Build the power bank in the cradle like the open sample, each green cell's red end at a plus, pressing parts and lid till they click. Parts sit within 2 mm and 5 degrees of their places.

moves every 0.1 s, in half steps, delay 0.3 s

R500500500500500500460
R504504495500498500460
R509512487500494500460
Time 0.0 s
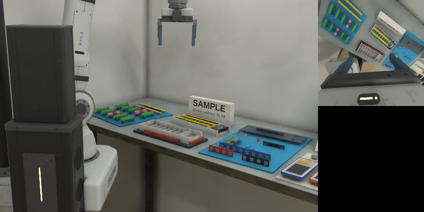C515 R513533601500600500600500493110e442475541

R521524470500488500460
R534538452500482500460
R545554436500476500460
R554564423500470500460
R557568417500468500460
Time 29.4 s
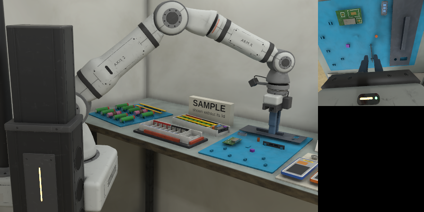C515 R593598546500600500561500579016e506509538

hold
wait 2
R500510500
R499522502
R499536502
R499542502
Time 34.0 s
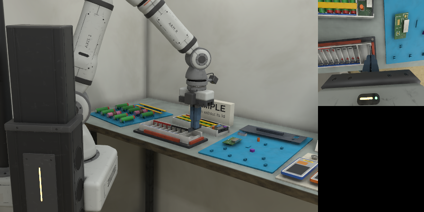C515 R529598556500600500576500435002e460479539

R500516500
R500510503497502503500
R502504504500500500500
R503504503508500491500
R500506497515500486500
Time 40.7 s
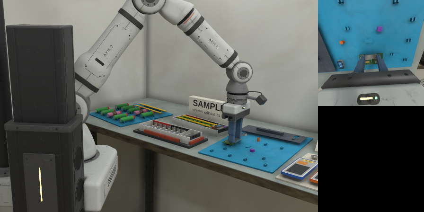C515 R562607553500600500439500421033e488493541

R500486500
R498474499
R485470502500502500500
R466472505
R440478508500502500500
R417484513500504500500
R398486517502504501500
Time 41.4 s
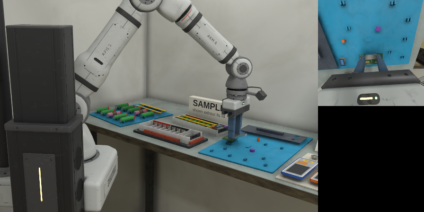C515 R560602553500600500439500421033e483490540

R390488516502504501500
R403490514
R426492512499504502500
R454502507
R476510503
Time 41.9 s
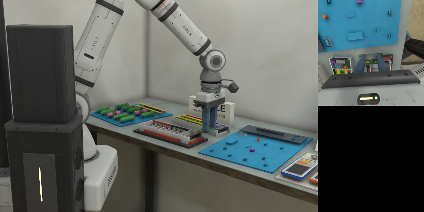C515 R535598556501600500436501423033e463480540

R492510501502500501500
hold
hold
hold
hold
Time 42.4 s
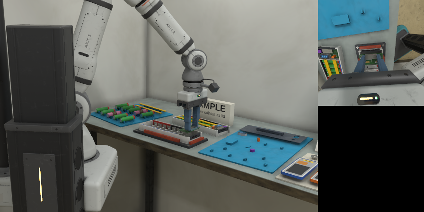C515 R526599558500600500435500424033e459479539

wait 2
R500504500492500506500
R500510500485500511500
R500516500489498509500
R498516499495500506500
R502508501497500503500
R505504504500500500500
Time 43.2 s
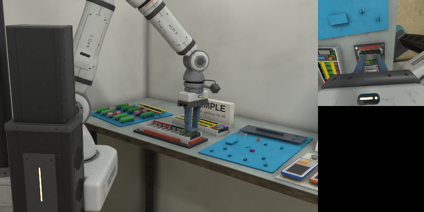C515 R526601558495600494435492424033e463480542

R502504501508500491500
R498506499515500486500
R498510499512500489500
R500516500
hold
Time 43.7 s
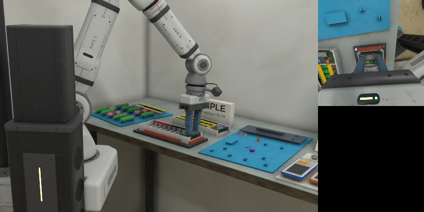C515 R526603558497600496435495424033e463480541

hold
hold
R500508500
R500512500
R500516500
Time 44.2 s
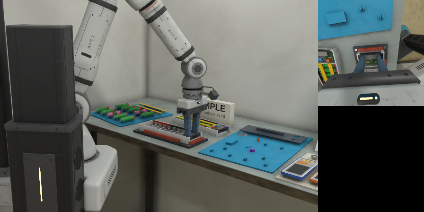C515 R526605558500600500435500424033e463480541

R500518500
R500518500
hold
hold
R500510500
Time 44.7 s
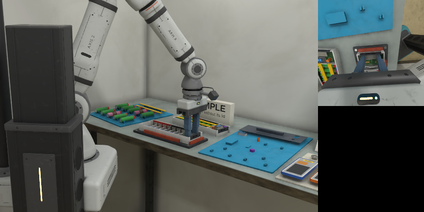C515 R526606558501600500435501424033e464480541

R500504500
R500502500
R500502500500500503510
R500500500500500503507
hold
hold
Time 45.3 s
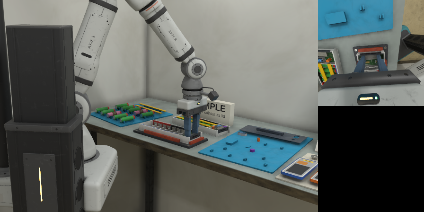C515 R526606558500600500435500424033e464480541

hold
hold
R500488500
R501474498
R514460493
R529456485500502500482
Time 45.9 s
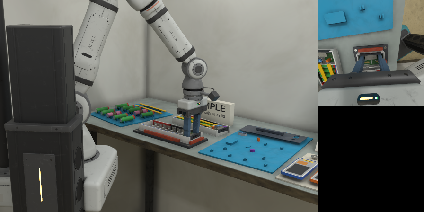C515 R526605558500600500435500424040e463480541

R551472475500504500500
R570490466500506500500
R591502457500508500500
R603504449500510500500
R607506448500510500500
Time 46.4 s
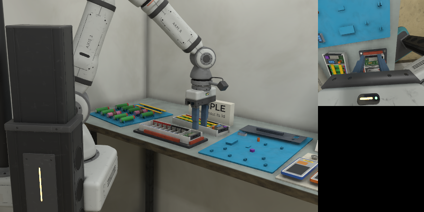C515 R537597553500600500433500426029e465481538

R606506449498508499500
R595504453498508499500
R580504461498508499500
R556504472
R533502484
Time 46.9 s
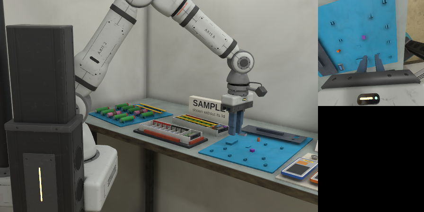C515 R564598539499600500427500432022e486491535

R514498493500502497500
R504500498
R500500500500500500500
hold
hold
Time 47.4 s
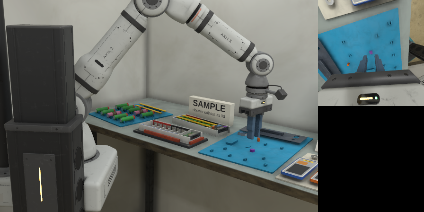C515 R573598535500600500425500434022e492495533

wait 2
R500510500
R500522500
R502536501
R500542500
R499536502
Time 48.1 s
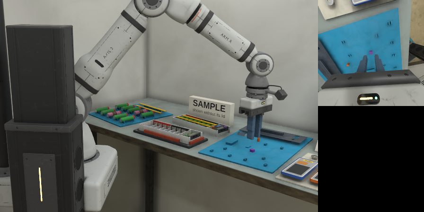C515 R573600535500600500425500434022e493496533

R500524500
R500512500
hold
hold
R500500500500500500478
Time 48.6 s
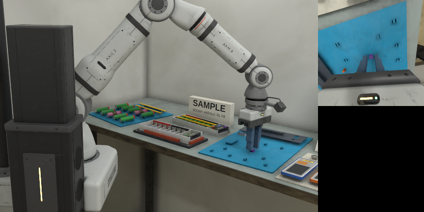C515 R573609535500600500425500434022e496498533

hold
hold
hold
hold
hold
hold
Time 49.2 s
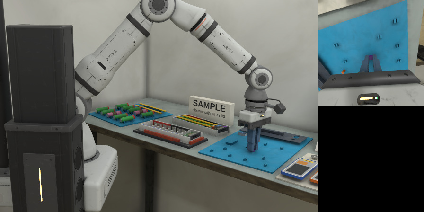C515 R573609535500600500425500434011e496498533

hold
R500486500
R497474503
R486470509
R470472519500498500500
R448478532500494500500
R428486546500492500500
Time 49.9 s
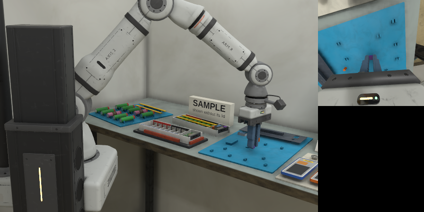C515 R572605536500600500425500434011e493496533

R413488560500492500500
R402486566502492501500
R398486565502490501500
R402488563502490501500
R419490554502492501500
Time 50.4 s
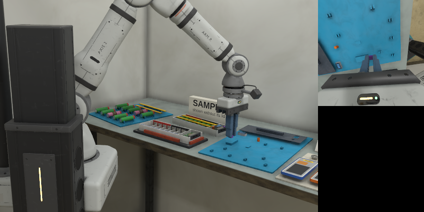C515 R552600549501600500430500429011e478486538

R438492541
R462502525499498502500
R480510514499498502500
R493510505502498501500
hold
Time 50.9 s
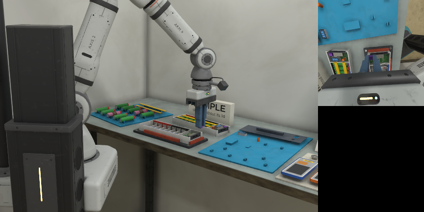C515 R532598562501600500434500425011e463480541

R500500500
hold
hold
hold
hold
R502508501
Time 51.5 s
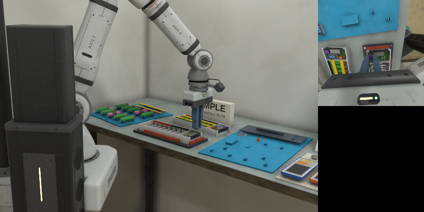C515 R531600562500600501435500424011e464480542

R502514501
R500518503498498499500
R499514502
R500508500500500500500
hold
hold
